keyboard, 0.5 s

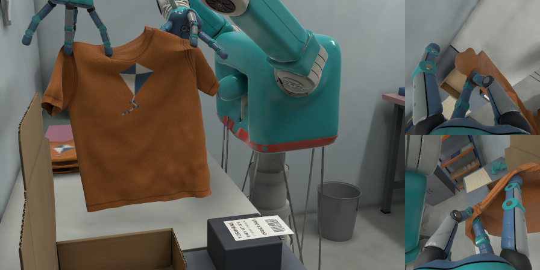R -22 84 928, 23 41 -88, -40 87 30, 0, tips 0 -5 125, 81 0 120, 0 3 127, -75 0 122. L -257 80 866, -15 99 -4, -18 1 98, 0, tips 0 6 125, 76 0 121, 0 -4 127, -75 0 122. Base. Camera 484, 0 28 96, 100 0 0

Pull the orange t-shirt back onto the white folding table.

-
